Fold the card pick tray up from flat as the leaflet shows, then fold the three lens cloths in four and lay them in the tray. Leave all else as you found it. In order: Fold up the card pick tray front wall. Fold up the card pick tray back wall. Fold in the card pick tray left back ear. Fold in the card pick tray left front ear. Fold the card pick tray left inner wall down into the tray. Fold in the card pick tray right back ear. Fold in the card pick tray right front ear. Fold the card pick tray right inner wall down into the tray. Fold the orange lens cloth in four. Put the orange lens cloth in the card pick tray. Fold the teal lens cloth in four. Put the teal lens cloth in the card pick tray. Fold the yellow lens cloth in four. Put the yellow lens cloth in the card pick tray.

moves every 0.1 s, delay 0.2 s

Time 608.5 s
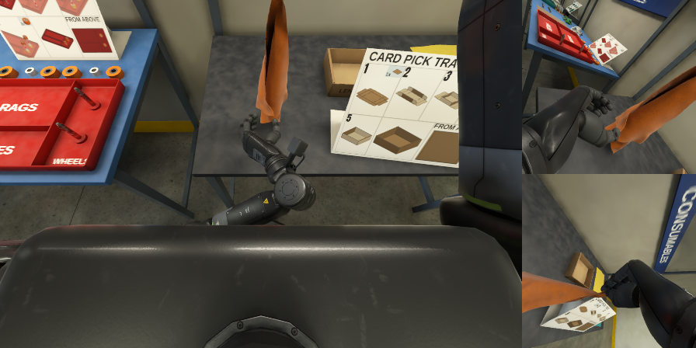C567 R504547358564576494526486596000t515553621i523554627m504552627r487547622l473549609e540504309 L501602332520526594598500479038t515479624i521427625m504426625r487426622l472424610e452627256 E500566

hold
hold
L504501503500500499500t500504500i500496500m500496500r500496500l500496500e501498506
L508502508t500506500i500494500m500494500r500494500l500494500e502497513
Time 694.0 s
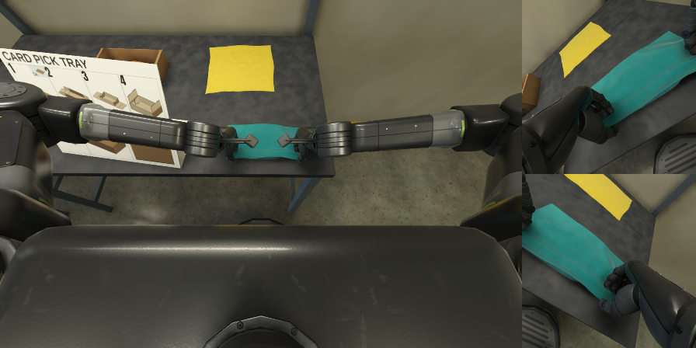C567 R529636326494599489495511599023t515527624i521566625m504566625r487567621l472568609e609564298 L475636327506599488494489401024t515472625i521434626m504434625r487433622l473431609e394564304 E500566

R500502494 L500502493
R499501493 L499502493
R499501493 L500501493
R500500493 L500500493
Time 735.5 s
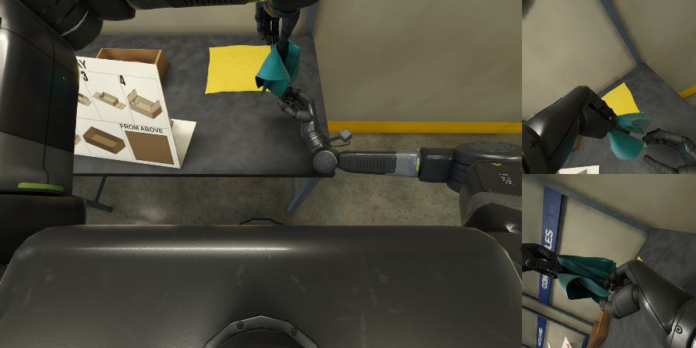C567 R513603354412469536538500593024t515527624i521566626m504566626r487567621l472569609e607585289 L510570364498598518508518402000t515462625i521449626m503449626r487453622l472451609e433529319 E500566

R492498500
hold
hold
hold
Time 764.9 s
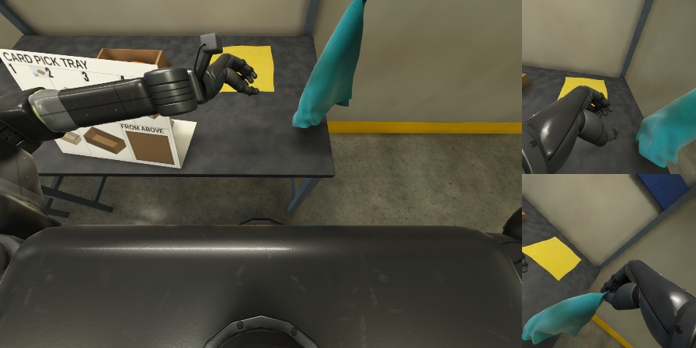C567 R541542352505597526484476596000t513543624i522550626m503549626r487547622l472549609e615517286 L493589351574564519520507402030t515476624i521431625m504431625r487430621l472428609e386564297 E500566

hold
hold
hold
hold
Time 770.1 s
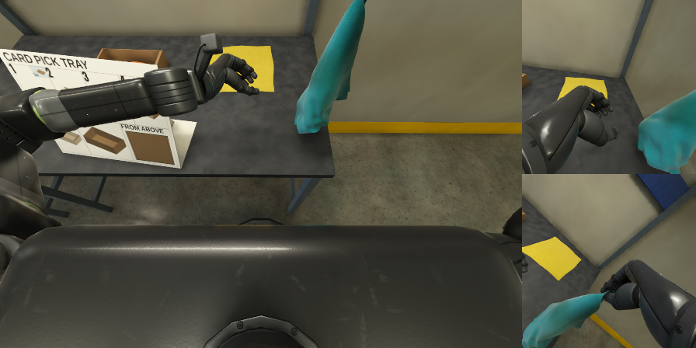C567 R541542352505597526484476596000t513543624i522550626m503549626r487546622l472549609e615517286 L493589351574564520520507402030t515476624i521431625m504431625r487430621l472428609e386564297 E500566

hold
hold
R499499500500501500500
R498499502500506500500
R496499505500511500500e487488508
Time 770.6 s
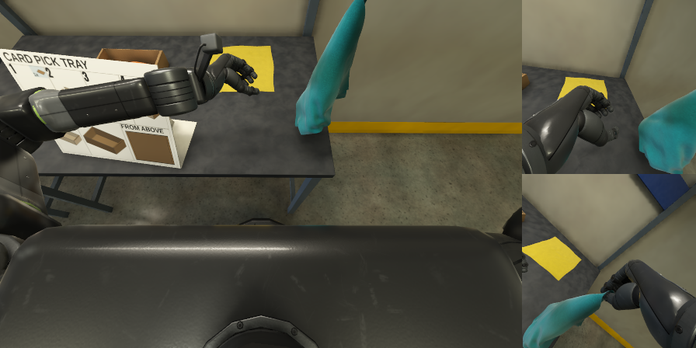C567 R541542352505597526484476596000t513543624i522550626m503549626r487547622l472549609e615517286 L493589351574564520520507402030t515476624i521431625m504431625r487430621l472428609e386564297 E500566

R494498507500514500500
R494498507500515500500
R494498507499515500500
R495499507499515500500
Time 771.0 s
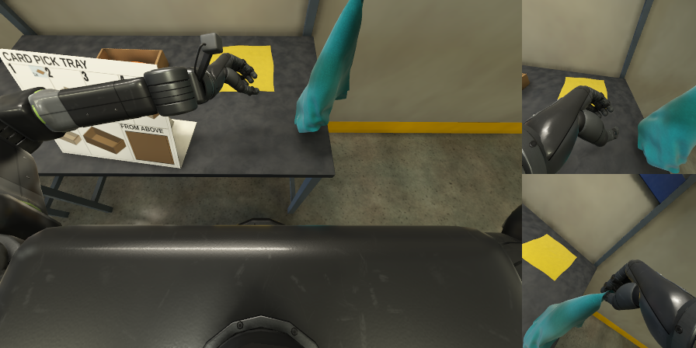C567 R540542354507597525495476597000t513543624i522550626m503549626r487547622l472549609e611513289 L493588351574564520520507402030t515476624i521431625m504431625r487430621l472428609e386564297 E500566

R495498507500515500500
R495498507500515500500
R494498507500515500500
R494499507500515500500
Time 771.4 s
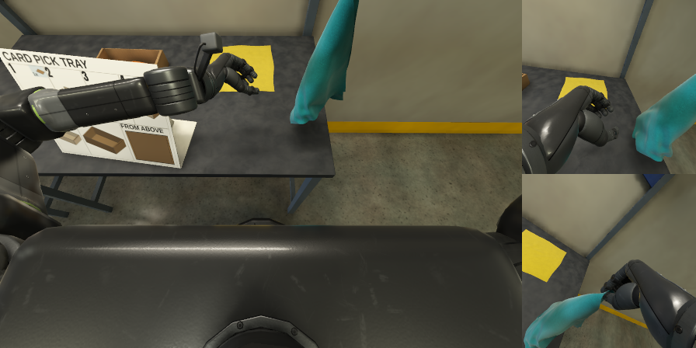C567 R538542357511597522515477596000t513543624i522550626m503549626r487547622l472549609e603509294 L493588351574564520520507402030t515476624i521431625m504431625r487430621l472428609e386564297 E500566

R495499507500515500500
R495499507500514500500e477491509
R496498507500514500500e476490508
R495498507500515500500e475488506
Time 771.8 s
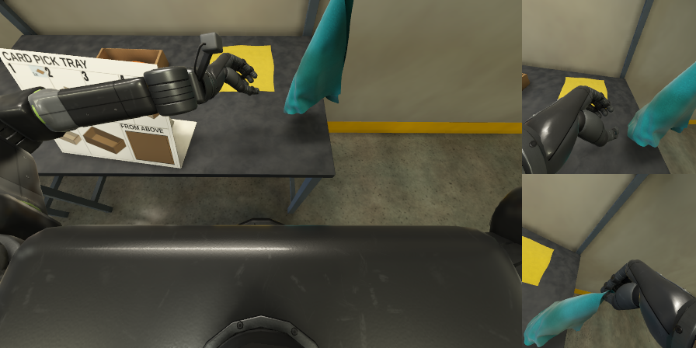C567 R536541360515597519534477591000t513543624i522550626m503548626r487547622l472549609e594506299 L493588351574564520520507402030t515476624i521431625m504431625r487430621l472428609e386564297 E500566

R495498507500515500500e473485504
R495498507500515500500e472484502
R496498507499515500500e471483500
R496499507499515500500e471485500
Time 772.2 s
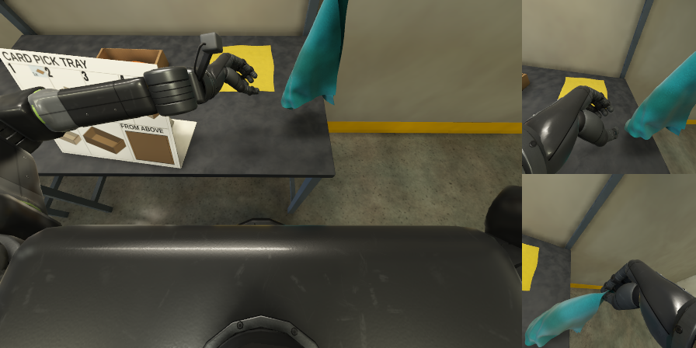C567 R534541363518597515551478583000t513543624i522550626m503548626r487547622l472549609e585502301 L493588351574564520520507402030t515476624i521431625m504431625r487430621l472428609e386564297 E500566

R496499507500515500500e469487500
R495498507500515500500e469489500
R496498507500514500500e469492501
R496497508500515500500e471497504
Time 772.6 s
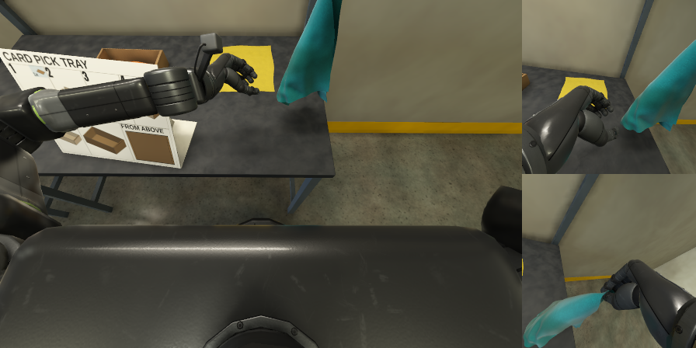C567 R533541366521597510566478572000t513543624i522551626m503548626r487547622l472549609e574496301 L493588351574564520520507402030t515476624i521431625m504431625r487430621l472428609e386564297 E500566

R496499507500515500500e473503507
R496499507500515500500
R496499507500514500500
R497499508500515500500
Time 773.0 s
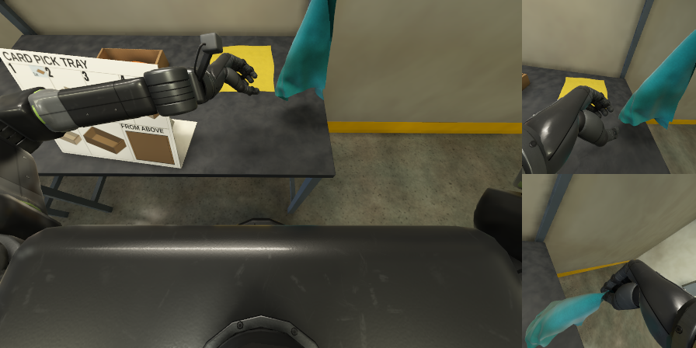C567 R531541369522597505579479557000t513543624i523551626m503548626r487547622l472549609e563495303 L493588351574564520520507402030t515476624i521431625m504431625r487430621l472428609e387564297 E500566

R497499507500515500500
R497499507500514500500
R498498504500509500500
R500499501
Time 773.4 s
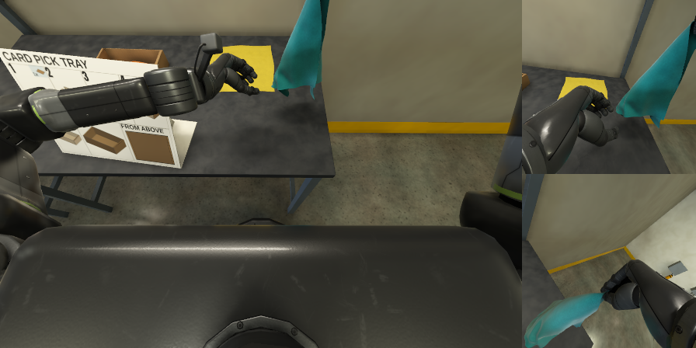C567 R529541372523597500589479540000t514543624i523551626m503548626r487547622l472549609e553499306 L493588351574564520520507402030t515476624i521431625m504431625r487430621l472428609e387564297 E500566

hold
hold
hold
hold
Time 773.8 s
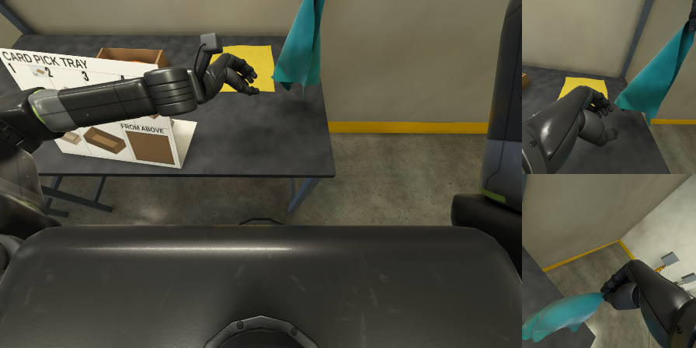C567 R529541373523597498592479533000t514543624i523551626m503548626r487547622l472549609e549501308 L493588351574564520520507402030t515476624i521431625m504431625r487430621l472428609e387564297 E500566

R503499499
hold
hold
hold
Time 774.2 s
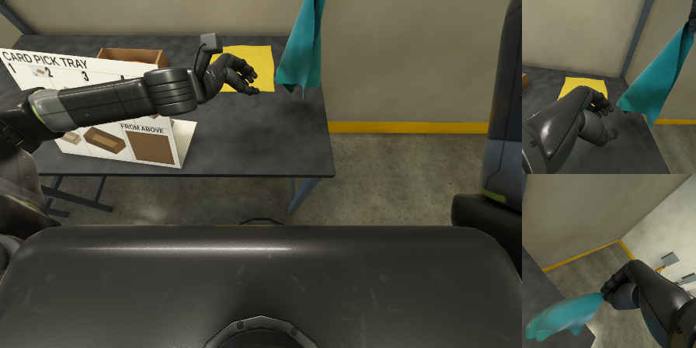C567 R529541373523597498592479533000t514543624i523551626m503548626r487546622l472549609e549501308 L493588351574564519520507402030t515476624i521431625m504431625r487430621l472428609e387564297 E500566

hold
hold
hold
hold
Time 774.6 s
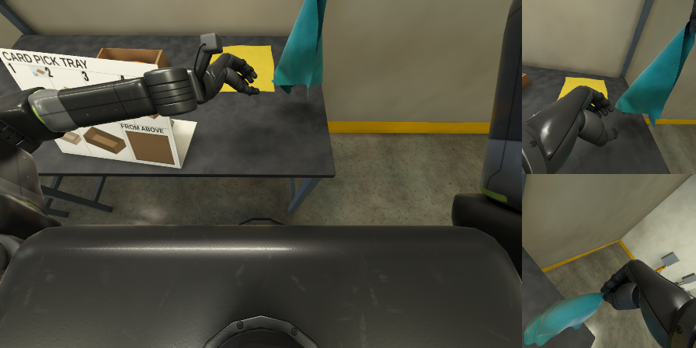C567 R529541373523597498592479533000t514543624i523551626m503548626r487547622l472549609e549501308 L493588351574564520520507402030t515476624i521431625m504431625r487430621l472428609e387564297 E500566

hold
hold
hold
hold
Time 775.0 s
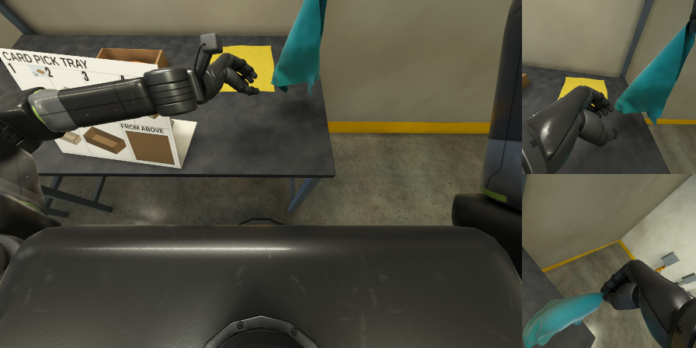C567 R529541373523597498592479533000t514543624i523551626m503548626r487546622l472549609e549501308 L493588351574564519520507402030t515476624i521431625m504431625r487430621l472428609e387564297 E500566

hold
hold
hold
hold
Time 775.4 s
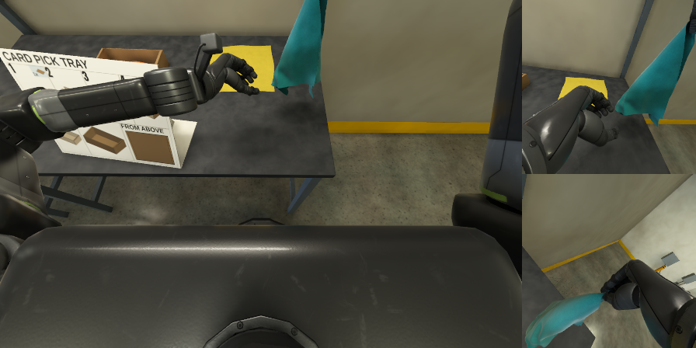C567 R529541373523597498592479533000t514543624i523551626m503548626r487547622l472549609e549501308 L493588351574564519520507402030t515476624i521431625m504431625r487430621l472428609e387564297 E500566

hold
hold
hold
hold
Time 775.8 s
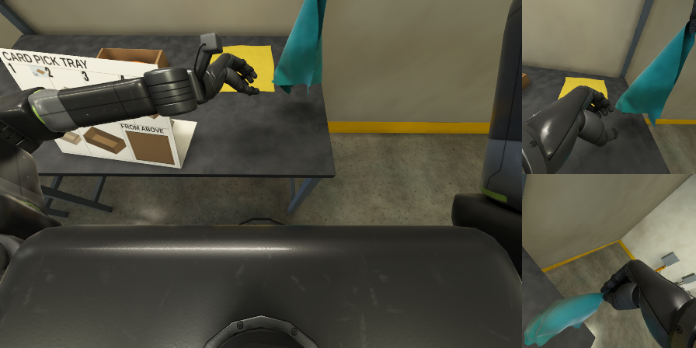C567 R529541373523597498592479533000t514543624i523551626m503548626r487546622l472549609e549501308 L493588351574564520520507402030t515476624i521431625m504431625r487430621l472428609e387564297 E500566

hold
hold
hold
hold
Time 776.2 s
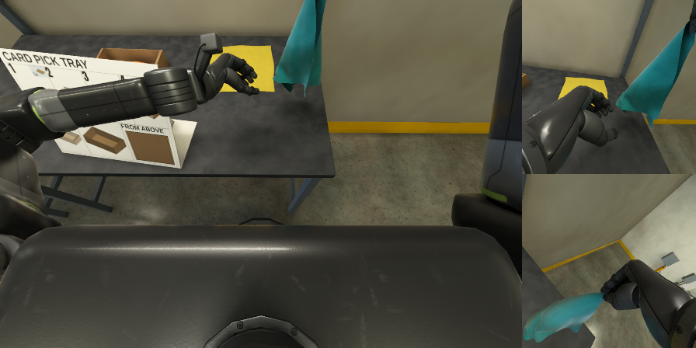C567 R529541373523597498592479533000t514543624i523551626m503548626r487547622l472549609e549501308 L493588351574564519520507402030t515476624i521431625m504431625r487430621l472428609e387564297 E500566

hold
hold
hold
hold
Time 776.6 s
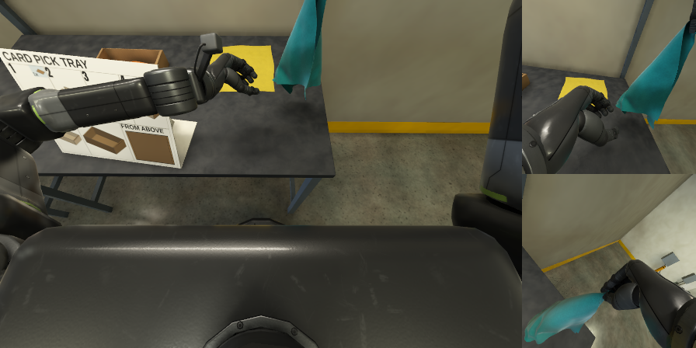C567 R529541373523597498592479533000t514543624i523551626m503548626r487547622l472549609e549501308 L493588351574564519520507402030t515476624i521431625m504431625r487430621l472428609e387564297 E500566

hold
hold
hold
hold
